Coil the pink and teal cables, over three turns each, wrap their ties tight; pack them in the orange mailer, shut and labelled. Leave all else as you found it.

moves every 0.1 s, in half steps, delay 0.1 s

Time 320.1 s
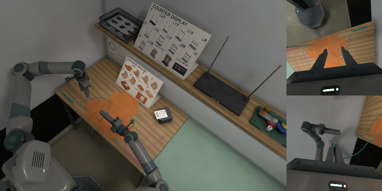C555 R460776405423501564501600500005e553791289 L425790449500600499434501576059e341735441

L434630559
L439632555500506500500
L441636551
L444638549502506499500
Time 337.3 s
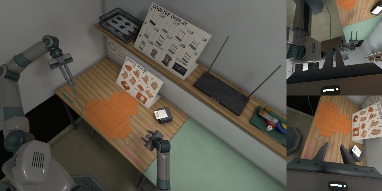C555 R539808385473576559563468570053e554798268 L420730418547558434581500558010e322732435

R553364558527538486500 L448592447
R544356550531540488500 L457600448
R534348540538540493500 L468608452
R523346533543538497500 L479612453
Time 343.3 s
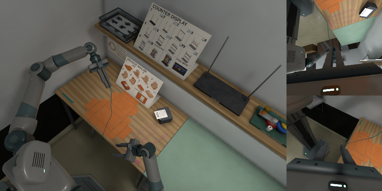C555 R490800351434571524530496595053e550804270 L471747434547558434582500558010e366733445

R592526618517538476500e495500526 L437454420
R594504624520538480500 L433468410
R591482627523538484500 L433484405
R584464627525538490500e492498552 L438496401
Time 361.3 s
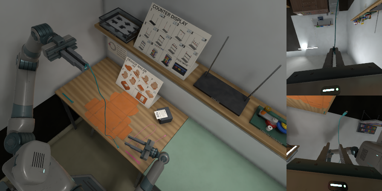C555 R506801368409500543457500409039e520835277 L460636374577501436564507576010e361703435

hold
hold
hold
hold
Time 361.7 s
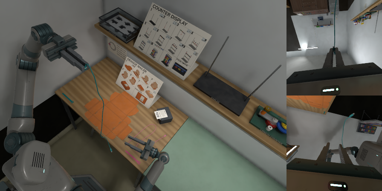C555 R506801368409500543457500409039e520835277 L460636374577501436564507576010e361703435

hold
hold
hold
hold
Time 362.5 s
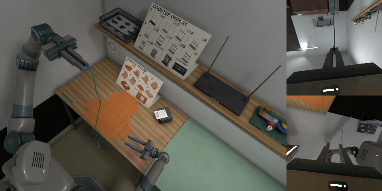C555 R506801368409500543457500409039e520835277 L460636374577501436564507576010e361703435

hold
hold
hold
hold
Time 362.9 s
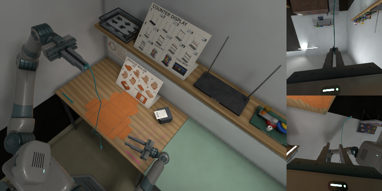C555 R506801368409500543457500409039e520835277 L460636374577501436564507576010e361703435

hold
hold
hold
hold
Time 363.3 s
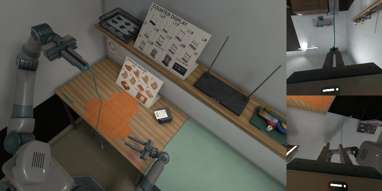C555 R506801368409500543457500409039e520835277 L460636374577501436564507576010e361703435

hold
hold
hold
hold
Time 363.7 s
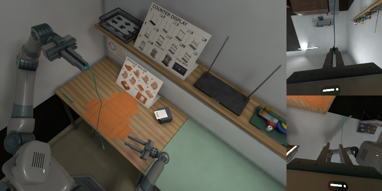C555 R506801368409500543457500409039e520835277 L460636374577501436564507576010e361703435

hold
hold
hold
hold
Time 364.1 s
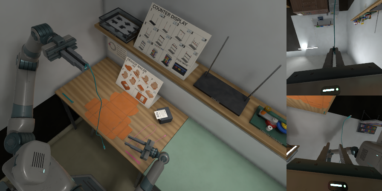C555 R506801368409500543457500409039e520835277 L460636374577501436564507576010e361703435

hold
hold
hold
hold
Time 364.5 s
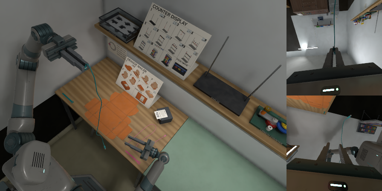C555 R506801368409500543457500409039e520835277 L460636374577501436564507576010e361703435

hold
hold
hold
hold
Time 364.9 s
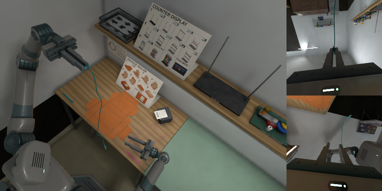C555 R506801368409500543457500409039e520835277 L460636374577501436564507576010e361703435

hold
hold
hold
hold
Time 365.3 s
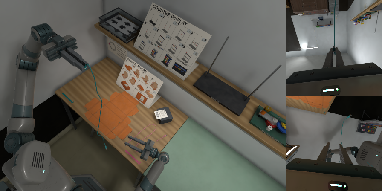C555 R506801368409500543457500409039e520835277 L460636374577501436564507576010e361703435

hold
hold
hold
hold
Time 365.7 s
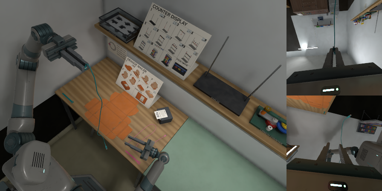C555 R506801368409500543457500409039e520835277 L460636374577501436564507576010e361703435

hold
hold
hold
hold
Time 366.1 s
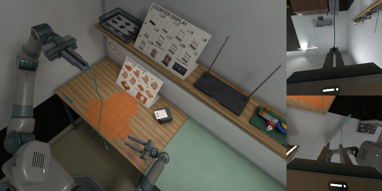C555 R506801368409500543457500409039e520835277 L460636374577501436564507576010e361703435

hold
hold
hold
R484530499499494496521
R467562500497488490500e503496500
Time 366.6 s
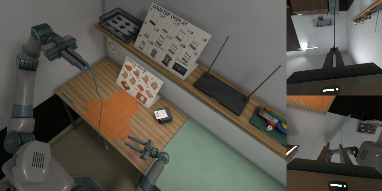C555 R506801368409500543457500409039e520835277 L460636374577501436564507576010e361703435

R453586501496482485500e510492497
R446588502496480482500e511490501
R441586503495478481500e518488504
R436582502495478481500e513490513
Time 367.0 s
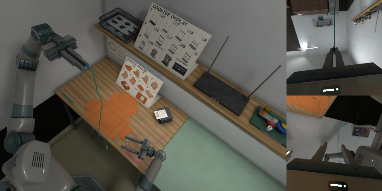C555 R499813369406507534466501406060e521834276 L460636374577501436564507576010e361703435

R430576501494476479500e506492521
R423568502494476479500
R416558502495480481500
R411548506496484485500
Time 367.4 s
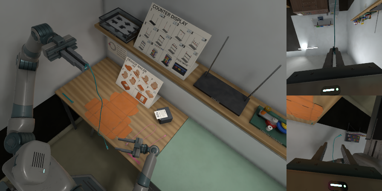C555 R487827370404519520480501402060e522833279 L460636374577501436564507576010e361703435

R408538506497490490500
R405528508
R402524508
R408522509
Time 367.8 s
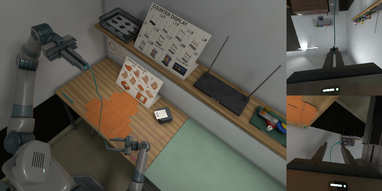C555 R472834372404526512487500401060e516836283 L460636374577501436564507576010e361703435

R435514505
hold
hold
hold
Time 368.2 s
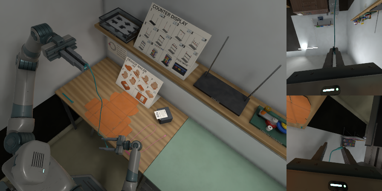C555 R459837373404526512487500401060e509840283 L460636374577501436564507576010e361703435

hold
hold
hold
hold
R500500497500500500470
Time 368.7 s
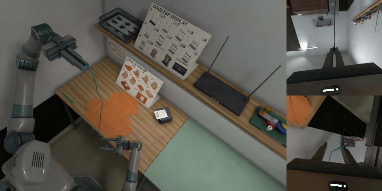C555 R459837373404526512487500401060e509840283 L460636374577501436564507576010e361703435

hold
hold
R499498498
R499498498500500500482
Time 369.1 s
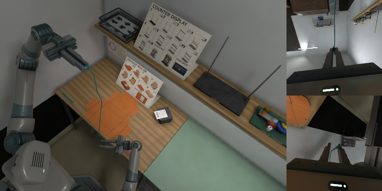C555 R459838373404526512487500401030e509840283 L460636374577501436564507576010e361703435

hold
R500498497502500499488
hold
R500498497
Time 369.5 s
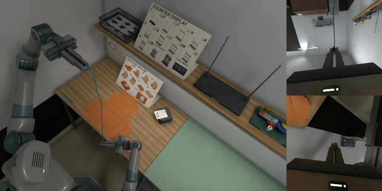C555 R459838373404526512487500401004e509840283 L460636374577501436564507576010e361703435

hold
hold
hold
hold
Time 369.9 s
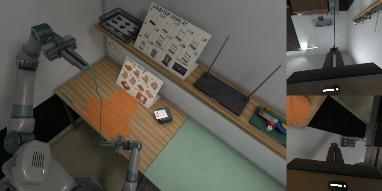C555 R459838373404527513487500401004e510840283 L460636374577501436564507576010e361703435

hold
hold
hold
hold
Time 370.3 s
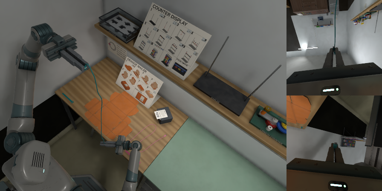C555 R459838373404527513487500401004e510840283 L460636374577501436564507576010e361703435

hold
hold
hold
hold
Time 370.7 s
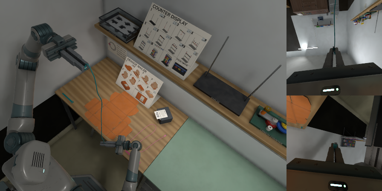C555 R459838373404527513487500401004e510840283 L460636374577501436564507576010e361703435

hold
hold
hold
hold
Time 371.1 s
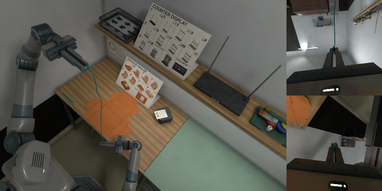C555 R459838373404527513487500401004e510840283 L460636374577501436564507576010e361703435

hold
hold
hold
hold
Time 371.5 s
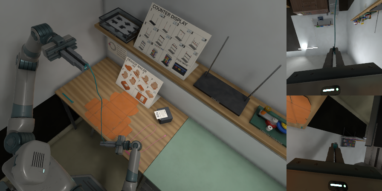C555 R459838373404527513487500401004e510840283 L460636374577501436564507576010e361703435

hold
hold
R523468490519500498500 L472538509504500502500
R544438481539502495500 L446576522505500504500e458572525
R562414475554504491500 L423606535506500505500e437596529
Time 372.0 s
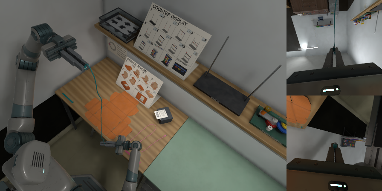C555 R460837373404526513487502401004e510840283 L459637374577501436564507576010e360704436

R562408475558504490500 L419614536508502507500
R564406475558504490500 L421616536511502507500
R566406477558502490500 L426620532512502509500
R564402478558502490500 L432622533510502510500e409584494
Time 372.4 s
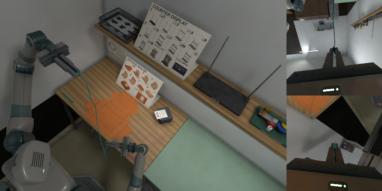C555 R471822369407527524486535407004e515838277 L446656381577506436564505577010e347720440

R560400479558502490500 L435624530510502510500e405578485
R555398480561504490500 L439626532510502510500
R552396482561504490500 L441626531512500509500
R546392484563504489500 L445630530512500509500
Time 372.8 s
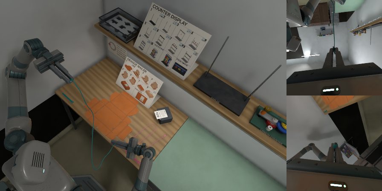C555 R481805365409523535488566426004e520835274 L435678388576513436564504577010e330735438

R540390486563502489500 L451632528510502510500e410556459
R531388491564502491500 L458634528510502510500e412546455
R525386493561504490500 L464636528510502510500e413534451
R516384495546506494500 L470638526512500509500
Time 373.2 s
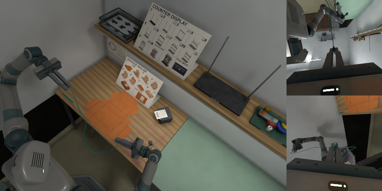C555 R489786363411515544493589455004e523833276 L426701394575520437564502577010e314745431

R509382495530506499500 L476640524512500509500
R506382498515506503500 L485642519513500510500
R507380499511506504500 L494644518511502511500
R508382501509506505500e535450554 L501644517510504510500
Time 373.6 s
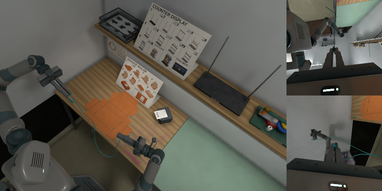C555 R491766363413507549494597476004e527829283 L421725398574527438564500577010e300749422

R507382502509506505500 L504642515510506510500
R505382504509506505500 L508642514509508508500
R505380504509506505500 L510642513509508508500
R508380504509506505500 L514642512509510508500
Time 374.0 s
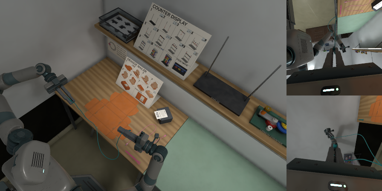C555 R492746364415502553491598481004e533819292 L422750402570534438566500575010e297751419

R509382505509506505500 L517642509509510508500e526536520
R508382507509506505500 L522640508509508508500
R506382508509506505500 L525640509509508508500
R506382508509506505500 L529640508509508508500
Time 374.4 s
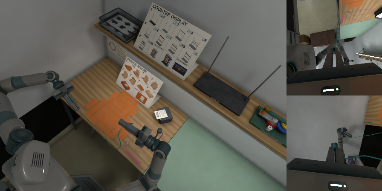C555 R494726366417498556488598487004e540807300 L425775404565540435571499571010e300757422

R506382508509508505500 L532638505509508508500
R507382509509508505500 L538638506509508508500
R507380509509506505500 L541636504509508508500
R507380509508506504500 L545634503511508507500e567568524
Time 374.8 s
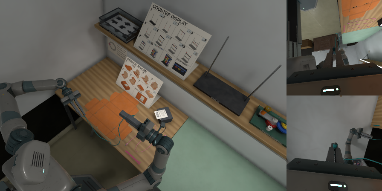C555 R495706368419493558485599492004e545792308 L430800406560545434574499567010e308767426

R509382511508506504500 L548632503511508507500e570566522
R509382511508508504500 L552632502511506507500e576566519
R509382511511506504500 L556630500509506508500e581570516
R507382512511506504500 L560628499508506507500e585572512
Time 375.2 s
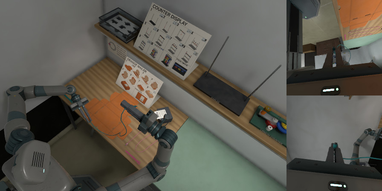C555 R496685370421489560483599497004e548776314 L438823407554551433578499563010e320779429

R507384512509506505500 L563626496508508507500e591570510
R505384514508508504500 L568624496508508507500
R507388512508508504500 L566616494508506507500
R505420506 L548580496
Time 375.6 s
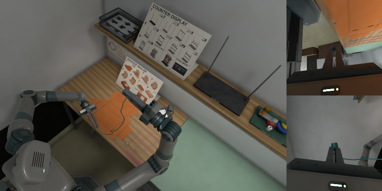C555 R497665373423484562481598503004e549760319 L449846407549555432581500559010e335792431

R503458500 L523540497
hold
R498496497501500502500 L500500497503500500500
hold
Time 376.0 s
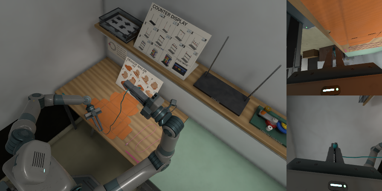C555 R498655375425481564480598506004e549751321 L455856406547557433582500558010e343798430

hold
R500500497
hold
R499498493498500501500
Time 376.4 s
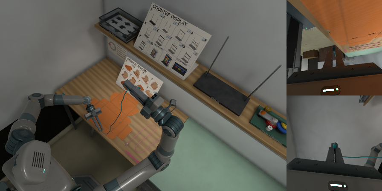C555 R498655375425481563480598506004e548752321 L455856406547558433582500557010e343797430

R502488493479494516500 L493508498
R504476492455488537500 L487522500
R502478493437484552500 L484524499
R499492496430484557500
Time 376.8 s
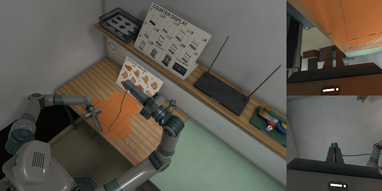C555 R499654375425481563472596495004e549750320 L455858407547558433582500557010e343798430

R498506497430484560500 L495502496
R498512497428482561500 L498498497
R498512497427482562500 L499496496
R499512498427480559500 L500496497
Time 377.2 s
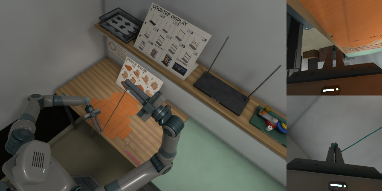C555 R498654375425481564444570456004e551750316 L453859406547557433582500558010e342799429

R499512498427482559500 L503496500
R496512498427480559500 L502496503
R496512498427482562500 L503498500
R498512497428482561500 L502500496
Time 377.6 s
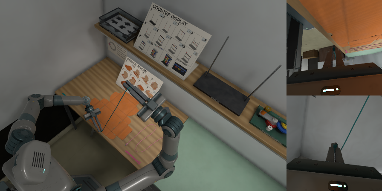C555 R498657375425481564434521428004e554751312 L454859407547557433582500557010e342799430

R498512497428482561500 L501500492
R498510497427482559500 L498498491
R496512498426480561500
R496512498427482559500 L498496497
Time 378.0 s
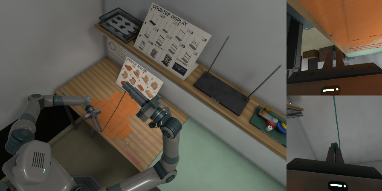C555 R498659375425481564445465424004e556752307 L454858406547557433582500557010e342799430

R496512498431480561500
R499510498432482563500 L502496499
R499510498434480564500e513514467 L503496500
R499508498433478567500e515510461 L506494501
